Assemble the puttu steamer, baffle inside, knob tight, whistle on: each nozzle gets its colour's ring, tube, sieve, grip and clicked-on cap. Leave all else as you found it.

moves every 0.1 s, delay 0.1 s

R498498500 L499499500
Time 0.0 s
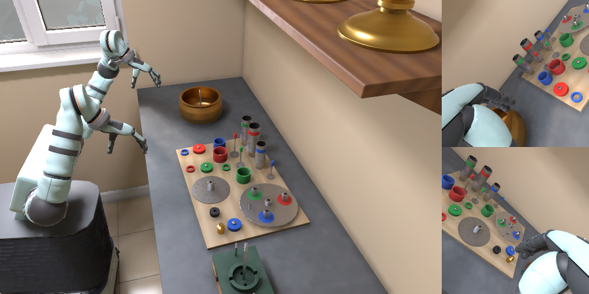C539 R434656443500600500599500511081t513490603i518589604m503590605e389667397 L429659549500600500401500489081t513510603i518411604m503410605e377663596

hold
R498497500
R498495500
R498493500e499494500 L499499501e502499503
R498492501e497492498 Le502497504
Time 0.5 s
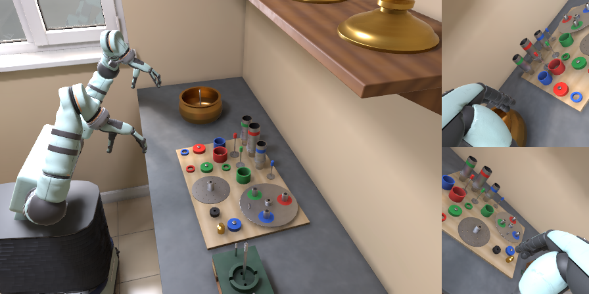C539 R434655443499600500599501511081t513490603i518589604m503590605e389667398 L429660549500600500401500489081t513510603i518411604m503410605e378663596

R496491501500500499500e497491498
R498491500e498492499 Le502498504
R499490500e498490500 L500500500e501497504
R499489500e497488500 Le501496504
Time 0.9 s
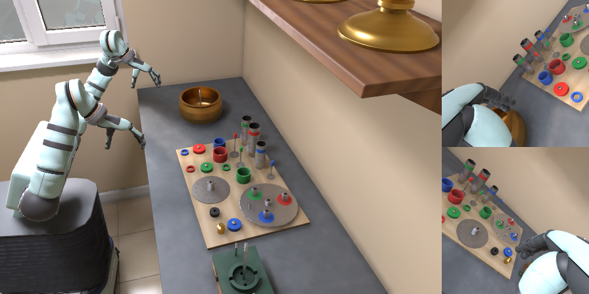C539 R434651443500600500599500510081t513490603i518589604m503590605e386662397 L429659549500600500401500489081t513510603i518411604m503410605e377661598

R498487500e497487500 L499500500e500495504
R498485500e497485500 Le500494505
R498485500e496484500 Le499493505
R498484501e496483500 Le499492505
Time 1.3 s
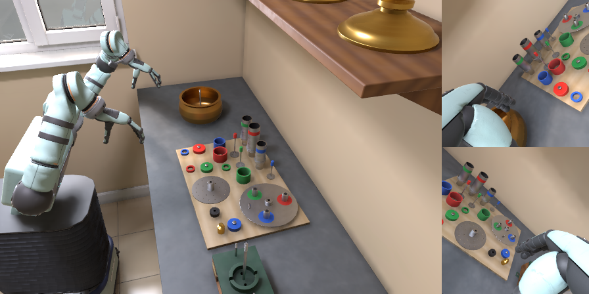C539 R433645443500600500599500510081t513490603i518589604m503590605e384656396 L429660549500600500401500489081t513510603i518411604m503410605e376658600

R498483501e496482500 Le499492505
R499482500e495481500 Le498491505
R499482500e495480500 Le497491505
R499481500e495479500 Le497490505
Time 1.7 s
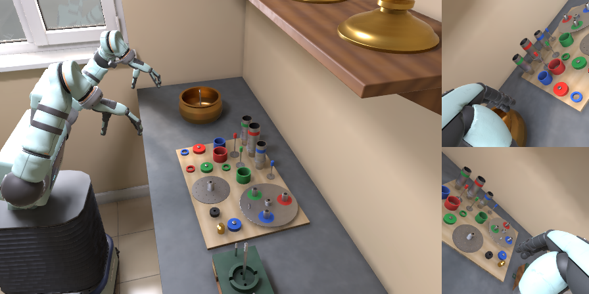C539 R433638443500600500599500510081t513490603i518589604m503590605e381647396 L429660549500600500401500489081t513510603i518411604m503410605e374653602

R498479500e495478500 Le496489505
R498479501e495477501 Le496488504
R499479501e495477501 Le496488504
R499478500e495477501 Le496488503
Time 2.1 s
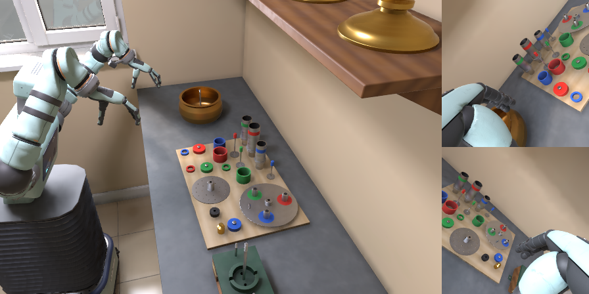C539 R433629443500600500599500510081t513490603i518589604m503590605e377637396 L429660549500600500401500489081t513510603i518411604m503410605e371648605

R499478500e495477501 Le496488503
R499478500e495477502 Le496488503
R499477500e496477503 Le496488502
R499476500e496477504 Le496489502
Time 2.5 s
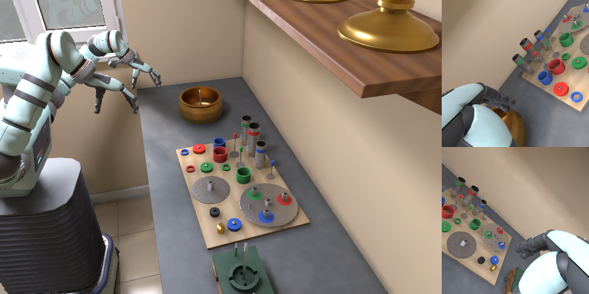C539 R433620443500600500599500510081t513490603i518589604m503590605e374626397 L429660549500600500401500489081t513510603i518411604m503410605e369642606

R499476501e496477504 Le497489501
R499477500e497477504 Le497489501
R499477500e497477503 Le497489501
R499478500e496477503 Le497488501
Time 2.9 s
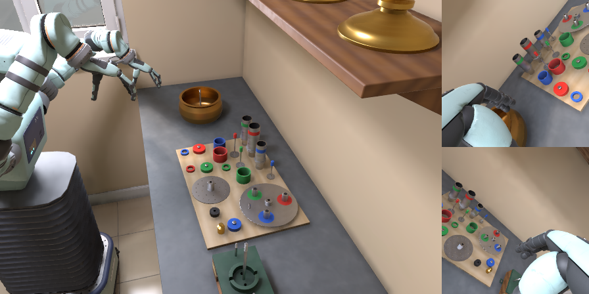C539 R433610443500600500599500510081t513490603i518589604m503590605e372615398 L429660549500600500401500489081t513510603i518411604m503410605e366636607

R499480500e497479502 Le497489501
R499478500e497479503 Le497489500
R499478500e497478503 Le497489500
R499479500e498479503 L498499500e498490500
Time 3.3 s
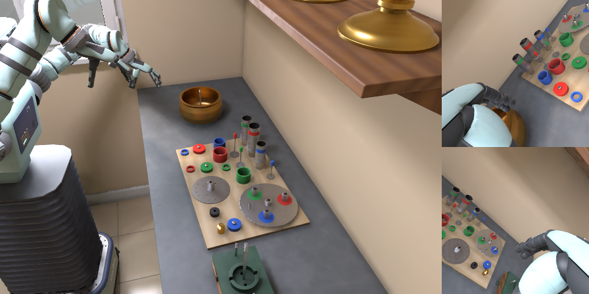C539 R433601443500600500599500511081t513490603i518589604m503590605e370605399 L429660549500600500401500489081t513510603i518411604m503410605e365630608

R500478501e498479503 L498498500e498490500
R500478501e498478504 Le498489500
R499478500e498478503 Le498489499
R498478500e498479503 Le498489499
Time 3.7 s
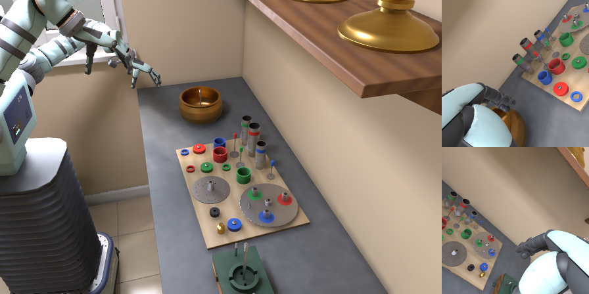C539 R434592443500600500599500510081t513490603i518589604m503590605e368595400 L429660549500600500401500489081t513510603i518411604m503410605e363625608

R499478500e498479504 Le498490499
R499479500e499480504 Le499491499
R499480500e499481503 Le499491499
R499481500e499482503 Le499491499
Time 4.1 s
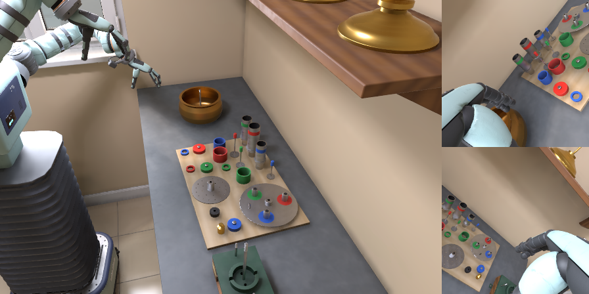C539 R434583443500600500599500510081t513490603i518589604m503590605e367586401 L429660549500600500401500489081t513510603i518411604m503410605e362620608

R499482500e500483503 Le499492499
R499482500e500483502 Le499493499
R499482500e500482501 L499497500e499492499
R499483500e500482500 Le499491499
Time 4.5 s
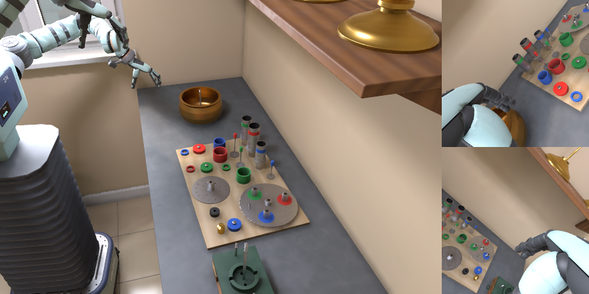C539 R434575443500600500599500510081t513490603i518589604m503590605e366578402 L429660549500600500401500489081t513510603i518411604m503410605e361616607

R498485500e500484500 Le499491499
R498487500e500486501 Le500493499
R499487500e501488502 Le500495499
R499487500e502489502 Le500496499
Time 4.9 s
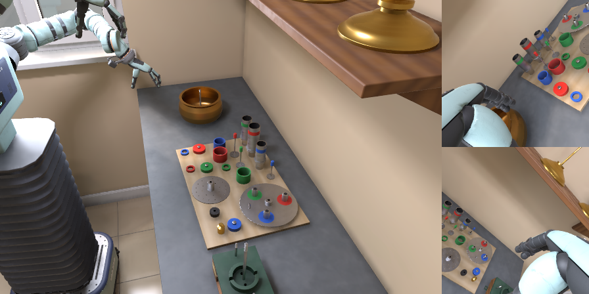C539 R434569443500600500599500510081t513490603i518589604m503590605e366570402 L429660549500600500401500489081t513510603i518411604m503410605e361612607

R499489500e501490502 Le500496499
R499490500e501492502 L498498500e500496499
R498491500500500500500e502493502 Le500497499
R498492500e502494502
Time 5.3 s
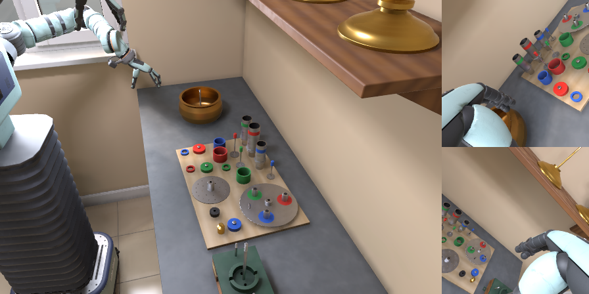C539 R434565443500600500599500510081t513490603i518589604m503590605e366566402 L429660549500600500401500489081t513510603i518411604m503410605e361610607

R498493500e501496502
R498495500e502497502 L499498500
R499496500 L499497500
hold
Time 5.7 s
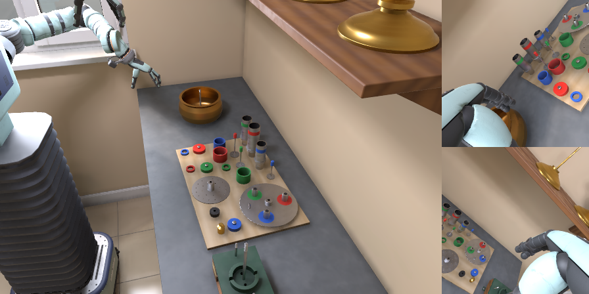C539 R434563443500600500599500510081t513490603i518589604m503590605e366564402 L429660549500600500401500489081t513510603i518411604m503410605e361609606

hold
hold
hold
B504497495
B512491485
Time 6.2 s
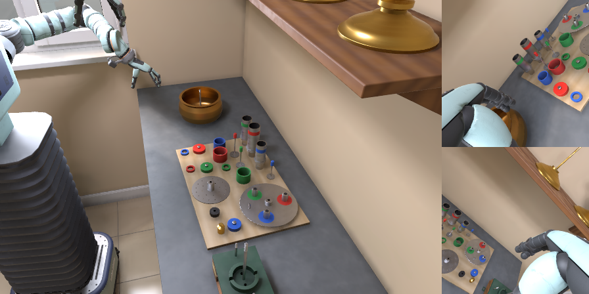C539 R434563443500600500599500510081t513490603i518589604m503590605e366564402 L429659549500600500401500490081t513510603i518411604m503410605e361609606

R501499498 L501499498 B521484475
B529477465
B536470455
B541465448
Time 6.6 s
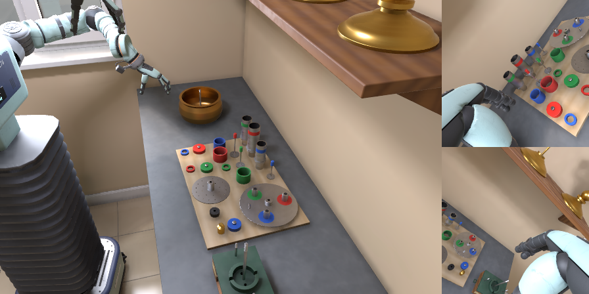C539 R439562426500600499600500501081t513490603i518589604m503590605e368564392 L443659531500600499400500498081t513510603i518411604m503410605e378609596

B545462443
B548459439
B549458437
B549459438
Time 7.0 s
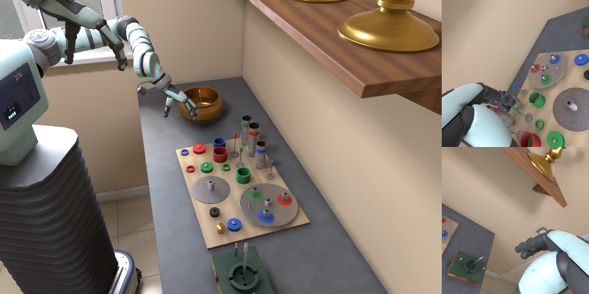C539 R448563385500600500599500483081t513490603i518589604m503590605e370564367 L470660488500600500401500516081t513510603i518411604m503410605e415609567

B547461440
B543464445
B539467451
B533473459
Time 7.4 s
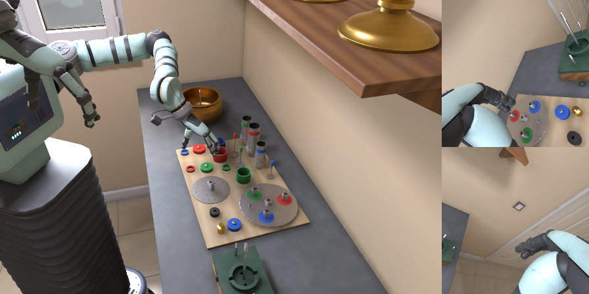C539 R447564345500600500594500466081t513490603i518589604m503590605e367564342 L488660443500600500406500534081t513510603i518411604m503410605e448609530

B525480468
B517486479
B508493490
hold
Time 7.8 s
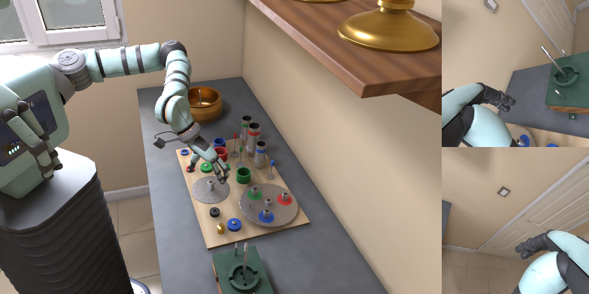C539 R444564325500600500591500458081t513490603i518589604m503590605e363564327 L493660419500600501409500542081t513510603i518411604m503410605e463609507

hold
hold
hold
hold
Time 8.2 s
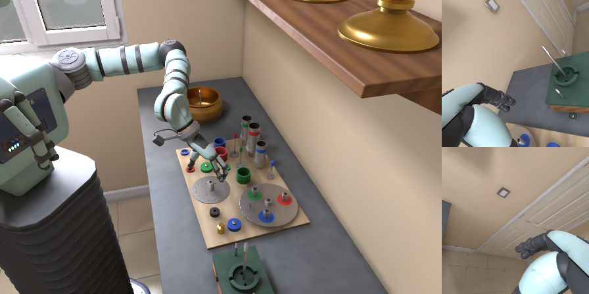C539 R443562328500600499591500458081t513490603i518589604m503590605e363564327 L492659422500600500409500542081t513510603i518411604m503410605e464609505

hold
hold
hold
hold
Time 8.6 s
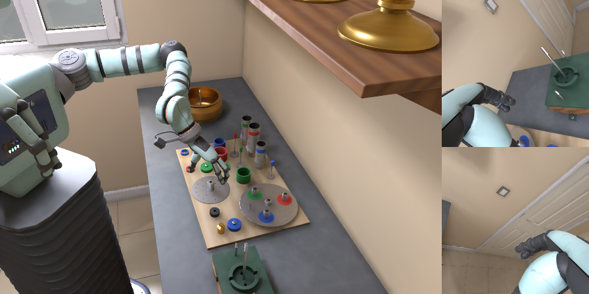C539 R444563326500600500591500458081t513490603i518589604m503590605e364564327 L493660420500600500409500542081t513510603i518411604m503410605e464609505

hold
Le501515498
Le500536500
L500499499e498548498
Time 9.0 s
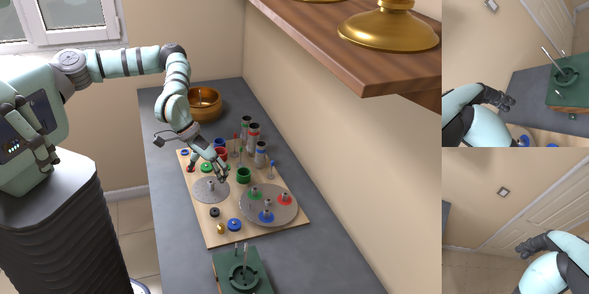C539 R443563327500600500591500458081t513490603i518589604m503590605e364564327 L492659421500600500409500542081t513510603i518411604m503410605e464612505

Le496548492
Le493551489
Le489552484
R498498501 Le485552478
